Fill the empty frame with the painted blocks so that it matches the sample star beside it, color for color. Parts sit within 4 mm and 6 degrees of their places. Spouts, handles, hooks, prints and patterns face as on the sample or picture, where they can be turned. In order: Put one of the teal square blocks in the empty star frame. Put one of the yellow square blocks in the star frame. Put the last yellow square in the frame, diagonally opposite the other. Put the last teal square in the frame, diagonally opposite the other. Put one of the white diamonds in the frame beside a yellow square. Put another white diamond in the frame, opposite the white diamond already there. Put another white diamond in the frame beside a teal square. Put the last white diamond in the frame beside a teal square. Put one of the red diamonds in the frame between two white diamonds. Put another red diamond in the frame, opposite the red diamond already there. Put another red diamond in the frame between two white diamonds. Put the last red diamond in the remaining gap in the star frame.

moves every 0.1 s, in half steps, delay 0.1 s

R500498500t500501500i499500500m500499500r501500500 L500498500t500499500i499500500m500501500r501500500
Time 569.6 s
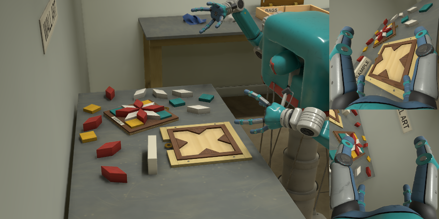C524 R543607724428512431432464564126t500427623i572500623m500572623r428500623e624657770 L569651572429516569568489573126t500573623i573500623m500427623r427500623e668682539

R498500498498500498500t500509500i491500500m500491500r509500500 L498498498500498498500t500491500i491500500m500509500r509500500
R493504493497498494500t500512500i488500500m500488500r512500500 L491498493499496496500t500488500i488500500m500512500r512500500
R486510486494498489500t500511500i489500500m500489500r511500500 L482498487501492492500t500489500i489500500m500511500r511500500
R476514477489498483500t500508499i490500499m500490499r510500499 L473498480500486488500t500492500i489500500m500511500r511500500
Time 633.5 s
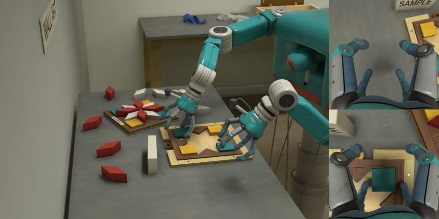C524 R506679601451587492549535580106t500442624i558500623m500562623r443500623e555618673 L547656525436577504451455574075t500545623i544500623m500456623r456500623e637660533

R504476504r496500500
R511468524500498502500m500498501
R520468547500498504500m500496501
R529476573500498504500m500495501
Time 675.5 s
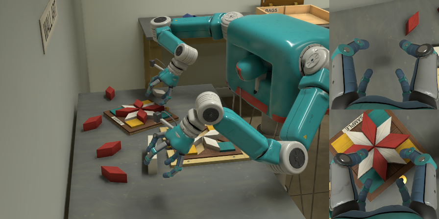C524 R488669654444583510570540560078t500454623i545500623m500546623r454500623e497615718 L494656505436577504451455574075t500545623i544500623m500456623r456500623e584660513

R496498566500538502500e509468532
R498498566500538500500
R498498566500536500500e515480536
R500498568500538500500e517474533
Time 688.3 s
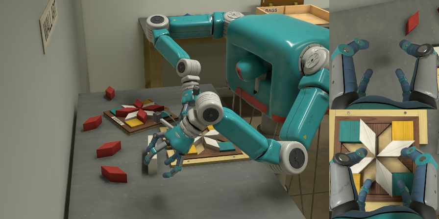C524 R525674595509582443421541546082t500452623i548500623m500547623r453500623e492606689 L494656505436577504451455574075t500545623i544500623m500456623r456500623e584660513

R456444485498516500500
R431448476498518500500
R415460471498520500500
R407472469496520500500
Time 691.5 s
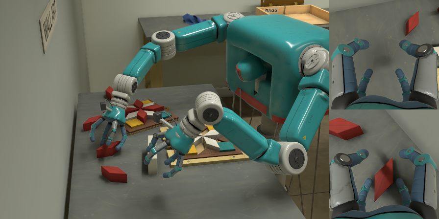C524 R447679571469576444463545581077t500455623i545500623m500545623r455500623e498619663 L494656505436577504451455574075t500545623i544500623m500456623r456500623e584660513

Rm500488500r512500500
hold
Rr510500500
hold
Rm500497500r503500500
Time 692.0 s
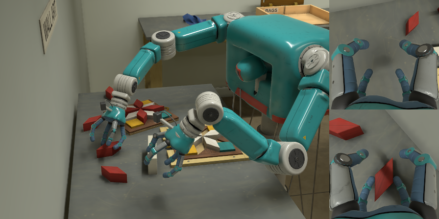C524 R447679571469576444463545581067t500455623i545500623m500535623r465500623e498619663 L494656505436577504451455574075t500545623i544500623m500456623r456500623e584660513

Rm500496500r504500500
Rm500495500r505500500
Rm500493500r506500500
Rr507500499
Rm500493499
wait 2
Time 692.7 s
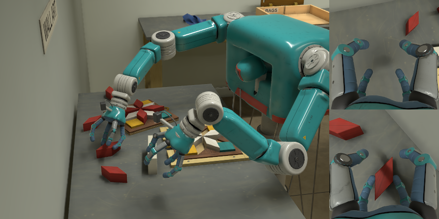C524 R447679571469576444463545581065t500455623i545500623m500533624r467500624e498619663 L494656505436577504451455574075t500545623i544500623m500456623r456500623e584660513

R502486502
R504472502500498500500
R510452504500492500500
R522438507500488500500
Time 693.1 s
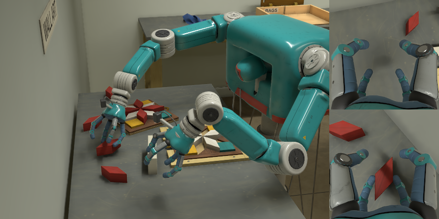C524 R448674571470576443461545580065t500455623i545500623m500533624r467500624e497616664 L494656505436577504451455574075t500545623i544500623m500456623r456500623e584660513

R544432515500486500500
R565432522500484500500e484440557
R581446529500482500500
R591460533500482500500
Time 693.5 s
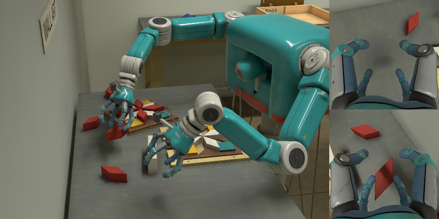C524 R460660575477576440452545575065t500455623i545500623m500533624r467500624e493604676 L494656505436577504451455574075t500545623i544500623m500456623r456500623e585659513

R599476535502482500500
R599482533502482500500
R601488533500482500500
R601492535500482498500
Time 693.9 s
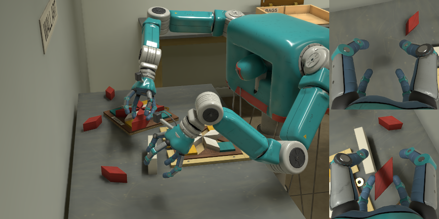C524 R482657582485576437442545568065t500455623i545500623m500533624r467500624e492599686 L494657505436577504451455574075t500545623i544500623m500456623r456500623e585659513

R601496535500482498500
R601500535500480500500e501490528
R601500535500480500500
R601502535502482500500
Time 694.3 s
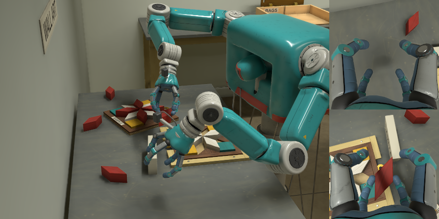C524 R504657590494576436434545560065t500455623i545500623m500533624r467500624e492597693 L494657505436577504451455574075t500545623i544500623m500456623r456500623e584660513

R599506535500482500500
R597512533500482500500
R591518531500484498500e498520498
R583526527500484498500e496524490
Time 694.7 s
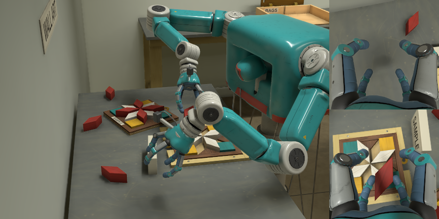C524 R522659596501576436427545552065t500455623i545500623m500533624r467500624e492599694 L494656505436577504451455574075t500545623i544500623m500456623r456500623e584660513

R565532522500486500500
R544534515502490500500
R524528507502492500500
R512522504500494500500
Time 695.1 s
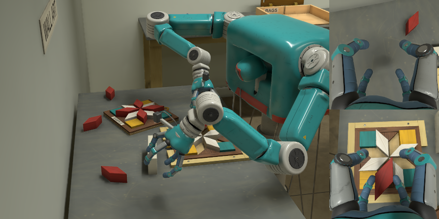C524 R535667600508577437423545545065t500455623i545500623m500533624r467500624e492607692 L494656505436577504451455574075t500545623i544500623m500456623r456500623e584660513

R504512502
hold
hold
hold
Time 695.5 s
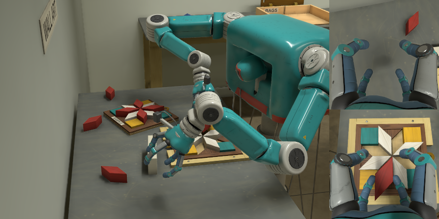C524 R535669600509577436422545544065t500455623i545500623m500533624r467500624e492609692 L494656505436577504451455574075t500545623i544500623m500456623r456500623e584660513

R500498496
R500498494
R500500492
R500500494500500498500
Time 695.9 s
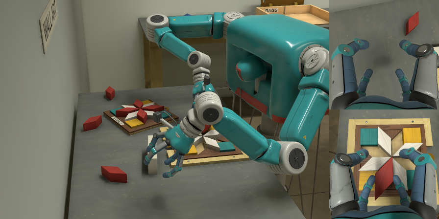C524 R535669599509577436422545544065t500455623i545500623m500533624r467500624e492609691 L494656505436577504451455574075t500545623i544500623m500456623r456500623e584660513

R500504498
R500506500500500500500
R502508498
R500506496
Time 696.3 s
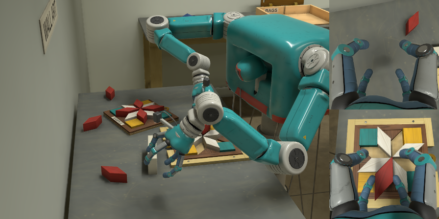C524 R535671598510577436422546543065t500455623i545500623m500533624r467500624e492611691 L494656505436577504451455574075t500545623i544500623m500456623r456500623e584660513

R500504492
R500502490
R500502492
R500504498
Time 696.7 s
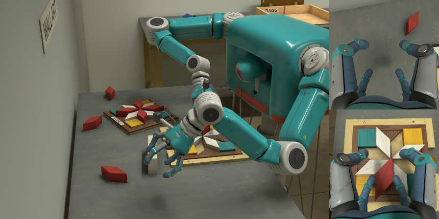C524 R534672596509577436422546544065t500455623i545500623m500533624r467500624e492612689 L494656505436577504451455574075t500545623i544500623m500456623r456500623e584660513

R502508500
R502512500
R500512500
R500510502
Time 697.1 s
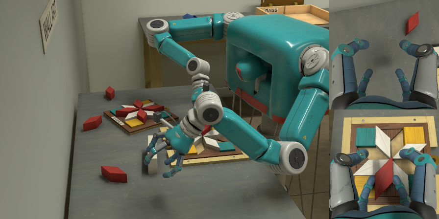C524 R534675596509577436422546544065t500455623i545500623m500533624r467500624e492614689 L494656505436577504451455574075t500545623i544500623m500456623r456500623e584660513

R502506504
R504502506
hold
hold
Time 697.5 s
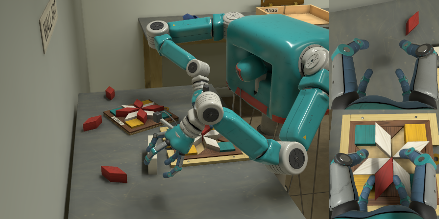C524 R535676597509577436422546544065t500455623i545500623m500533624r467500624e492616690 L494656505436577504451455574075t500545623i544500623m500456623r456500623e584660513

hold
R502496500m500500499r500500499
R502496498m500499500r501500500
Rt500498500i502500500m500501500r499500500
Rt500497500i503500500m500502500r498500500
Rt500495500i505500500m500504500r496500500
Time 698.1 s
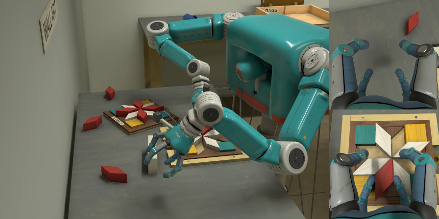C524 R535676597509577436422546544067t500454623i545500623m500535624r465500624e492616690 L494656505436577504451455574075t500545623i544500623m500456623r456500623e584660513

R502496500m500509499r491500499
R502494500t500499500i501500500m500516499r489500499
R502492502t500503500i498500500m500516498
R500492502t500503500i498500500m500514499e500488498
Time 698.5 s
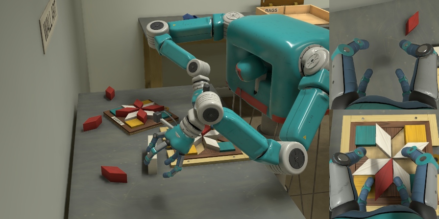C524 R535675597509577436422546543079t500450623i549500623m500542623r456500623e492615689 L494656505436577504451455574075t500545623i544500623m500456623r456500623e584660513

R500492502m500511499r498500500
hold
Rm500504500
Rm500502500
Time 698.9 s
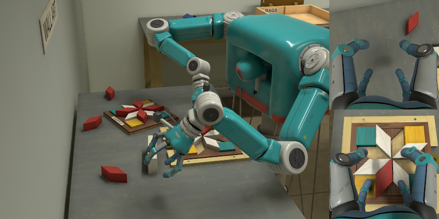C524 R535674597509577436422545543086t500453623i547500623m500552622r453500623e492613689 L494656505436577504451455574075t500545623i544500623m500456623r456500623e584660513

Rm500501500
R502496500t500495500i505500500m500505500r495500500
R502486500t500494500m500506500
R498474500r495500500
R478468505500508500500m500499501
R456466511500516500500m500496501
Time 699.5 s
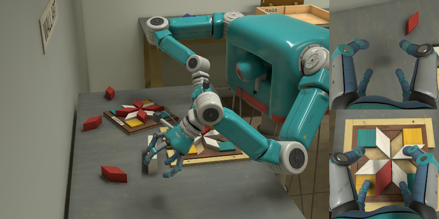C524 R533670597508577436423546545096t500447623i552500623m500557623r448500623e492610691 L494656505436577504451455574075t500545623i544500623m500456623r456500623e584660513

R430472516502524500500i501500500
R413480519502528500500e503474542
R403486521502530500500e505476542
R401490523502530500500e505484542
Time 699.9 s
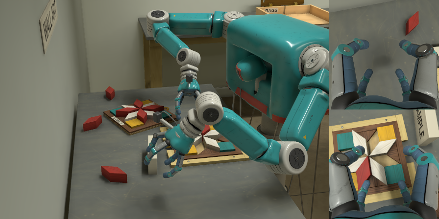C524 R514666601496578437434545560093t500447623i552500623m500553623r447500623e492604700 L494656505436577504451455574075t500545623i544500623m500456623r456500623e584660513

R401494523502530500500e503490536
R401498523502532500500e505492530
R399496523502532500500e505492524
R401496523502530500500e505492516
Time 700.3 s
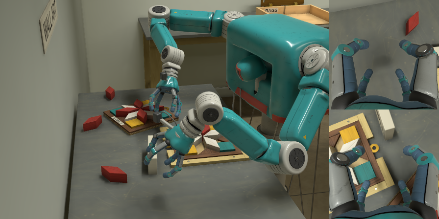C524 R492666606482579441450544575093t500447623i552500623m500553623r447500623e493602707 L494656505436577504451455574075t500545623i544500623m500456623r456500623e584660513

R401496523502530500500
R401496523502532500500
R399494525502532500500
R401498525502530500500
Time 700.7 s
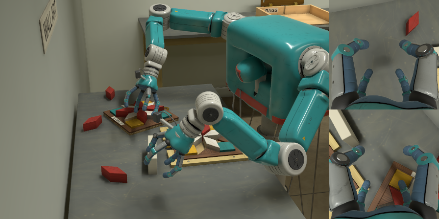C524 R469665612469580448469543585093t500447623i552500623m500553623r447500623e494601708 L494656505436577504451455574075t500545623i544500623m500456623r456500623e584660513

R401500523502530500500
R401500523502532500500e495502482 L502498500
R401500525502532498500e495504478
R403502525502530498500e495508474
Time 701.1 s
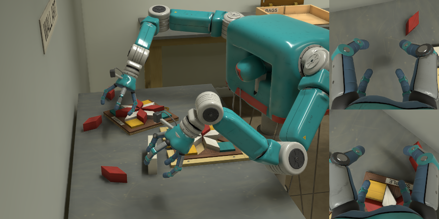C524 R447666617459581458490542590093t500447623i552500623m500553623r447500623e493602705 L494656505436577504451455574075t500545623i544500623m500456623r456500623e584659513

R407512525502528500500e495514470
R413510521500528500500
R431514518500524500500
R448518516502518500500
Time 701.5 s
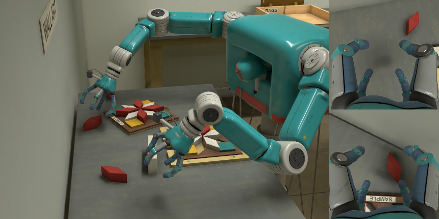C524 R428669622452582468509541591093t500447623i552500623m500553623r447500623e492606698 L494656505436577504451455574075t500545623i544500623m500456623r456500623e584660513

R468520509502512500500
R484516505500508500500
R494508502
R500500502500502502500
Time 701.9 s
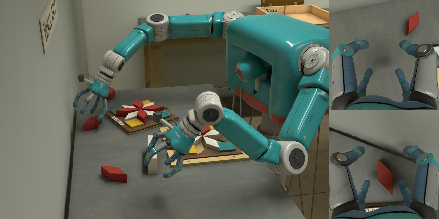C524 R423673624451582471515541590093t500447623i552500623m500553623r447500623e492609695 L494656505436577504451455574075t500545623i544500623m500456623r456500623e584660513

hold
hold
R502500500t500504500i496500500m500497500r504500500
R502502502500500498500t500505500m500496500r505500500
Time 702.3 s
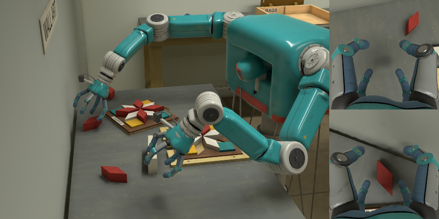C524 R423673624450582472515541590091t500448623i552500623m500553623r448500623e492609695 L494656505436577504451455574075t500545623i544500623m500456623r456500623e584660513

R502508502i496500500m500496500
R502512502i495500500m500496500r505500500
R502516502t500501500m500496500
R502516500t500502500m500496500
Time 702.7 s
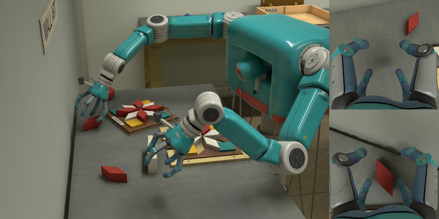C524 R423677624451582472516540590083t500452623i547500623m500548623r454500623e492611694 L494656505436577504451455574075t500545623i544500623m500456623r456500623e584660513

R502512500t500503500
R500506500t500508499i487500498m500488498r513500498
Rt500502500i499500500m500499500r501500500
Ri502500500r498500500
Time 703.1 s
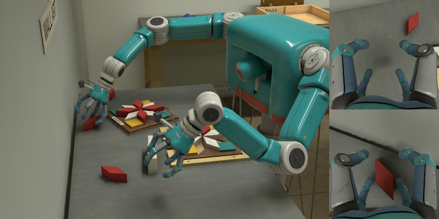C524 R423679624451582472515540590069t500458623i539500623m500540623r461500622e492612694 L494656505436577504451455574075t500545623i544500623m500456623r456500623e584660513

hold
hold
Rt500499500m500491500r509500500
Rm500489500r511500500
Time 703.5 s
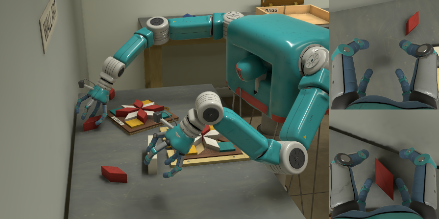C524 R423679624451582472515540590074t500456623i545500623m500543623r457500623e492612694 L494656505436577504451455574075t500545623i544500623m500456623r456500623e584660513

hold
hold
hold
Rm500496499r504500500
Rm500495499r505500500
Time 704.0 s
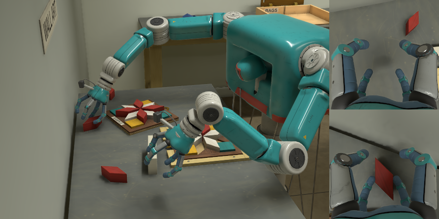C524 R423679624451582472516540590066t500455623i545500623m500535624r465500623e492612694 L494656505436577504451455574075t500545623i544500623m500456623r456500623e584660513

Rm500493498r506500500
Rm500493498r507500499
Rm500492498
Rr507500498
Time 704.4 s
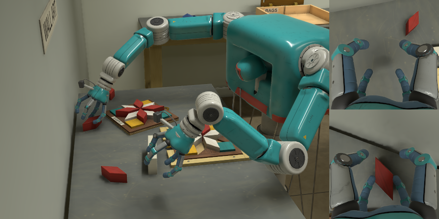C524 R423679624451582472516540590065t500455623i545500623m500533623r466500624e492612694 L494656505436577504451455574075t500545623i544500623m500456623r456500623e584660513

hold
hold
R504486500
R506472500500498500500
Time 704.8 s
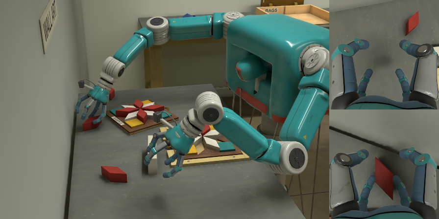C524 R423679624451582472516540590065t500455623i545500623m500533623r467500624e492612694 L494656505436577504451455574075t500545623i544500623m500456623r456500623e584660513

R510452496500496500500
R520438491500494500500
R541432481500492500500
R561434472500490500500
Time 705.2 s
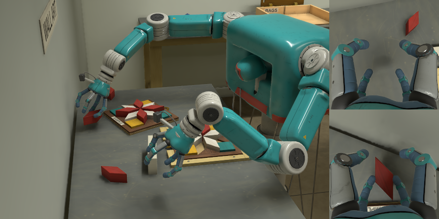C524 R426669622452582470513540591065t500455623i545500623m500533623r467500624e492605697 L494656505436577504451455574075t500545623i544500623m500456623r456500623e584660513

R577446461500490500500
R585458457500490500500
R591472455500490500500
R593482455500490500500e502478486
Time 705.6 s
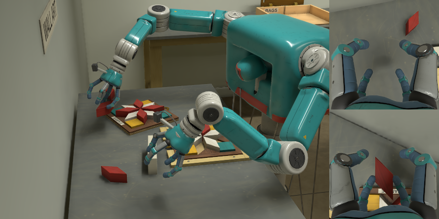C524 R443658613454582466506540591065t500455623i545500623m500533623r467500624e492598698 L494656505436577504451455574075t500545623i544500623m500456623r456500623e584660513

R595490453500490500500
R595494453500490500500
R595496453500490500500
R595496453500490500500
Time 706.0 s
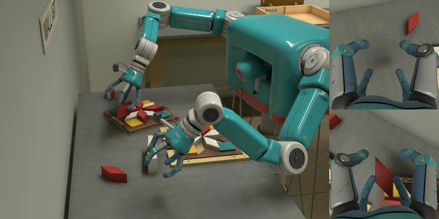C524 R463657603457582463499541591065t500455623i545500623m500533623r467500624e492596692 L494656505436577504451455574075t500545623i544500623m500456623r456500623e584660513

R595496453500490500500
R595498453500490500500
R593498453502490500500e506492444
R593498453500488500500e510492438
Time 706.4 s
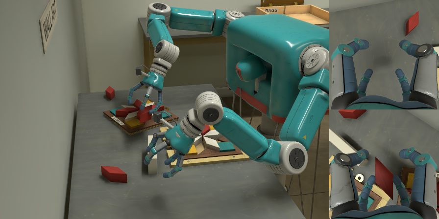C524 R483657592459582460492540591065t500455623i545500623m500533623r467500624e493595682 L494656505436577504451455574075t500545623i544500623m500456623r456500623e584660513

R595500453500490500500
R595502455500490500500
R593504453500490500500
R593510455500490500500
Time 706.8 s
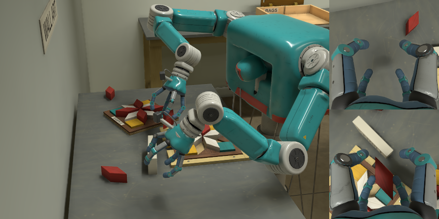C524 R503657582462582457485540590065t500455623i545500623m500533623r467500624e496596668 L494656505436577504451455574075t500545623i544500623m500456623r456500623e584660513

R587516457500490500500
R577524461500490500500
R559530470500492500500
R541534481500494500500
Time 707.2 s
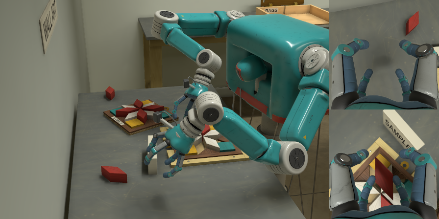C524 R521662573466582455478540589065t500455623i545500623m500533623r467500624e501600654 L494656505436577504451455574075t500545623i544500623m500456623r456500623e584660513

R524530489500496500500
R512522496
R504510500
hold
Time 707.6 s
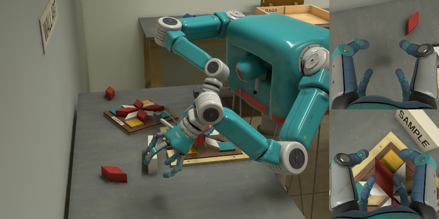C524 R525669570467582454476540589065t500455623i545500623m500533623r467500624e502604652 L494656505436577504451455574075t500545623i544500623m500456623r456500623e584660513

hold
hold
R502500504
R504500506500498500500
R504502506
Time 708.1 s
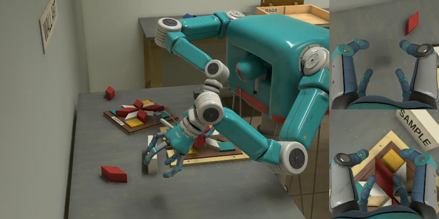C524 R525669571467582454476540588065t500455623i545500623m500533623r467500624e502604652 L494656505436577504451455574075t500545623i544500623m500456623r456500623e584660513

R502502504
R502504504
R502506502e504500494
R502508502
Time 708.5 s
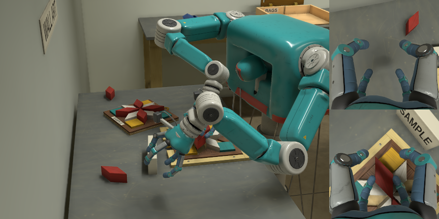C524 R526671572467582454475540588065t500455623i545500623m500533623r467500624e502604652 L494656505436577504451455574075t500545623i544500623m500456623r456500623e584660513

R502506504
R504502508
R504502510
R502502508
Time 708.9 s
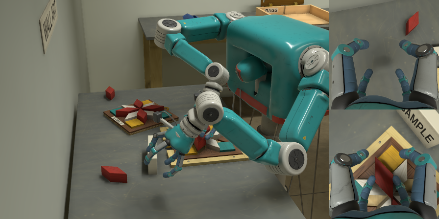C524 R526672573467582454475540588065t500455623i545500623m500533623r467500624e502605652 L494656505436577504451455574075t500545623i544500623m500456623r456500623e584660513

R500504504
R500508502
R502512500
R502514500
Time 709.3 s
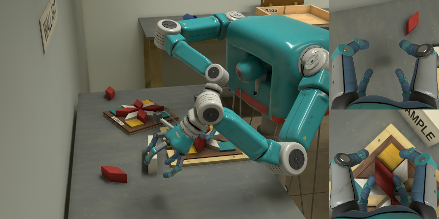C524 R526674573467582454475540588065t500455623i545500623m500533623r467500623e502606652 L494656505436577504451455574075t500545623i544500623m500456623r456500623e584660513

R500512500
R500506500
R502502498
hold
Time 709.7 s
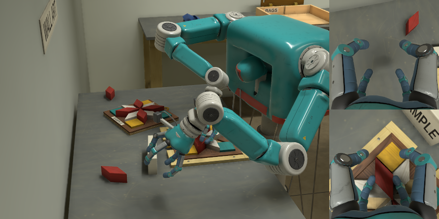C524 R526677573467582454476540588065t500455623i545500623m500533623r467500623e502608652 L494656505436577504451455574075t500545623i544500623m500456623r456500623e584660513

hold
hold
R500496500m500500501r500500499
Rm500499500r501500500
Rt500498500i502500500m500501500r499500500
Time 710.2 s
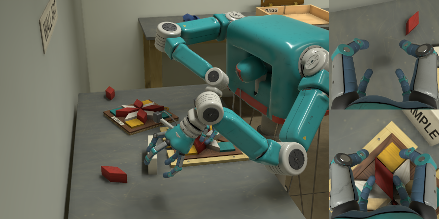C524 R526676573467582454475540588066t500455623i545500623m500534623r466500623e502608652 L494656505436577504451455574075t500545623i544500623m500456623r456500623e584660513

R502498500t500497500i503500500m500502499r498500500
Rt500495500i505500500m500504499r496500500
R502496500m500509500r491500500
R502494500t500499500i501500500m500514500r488500500
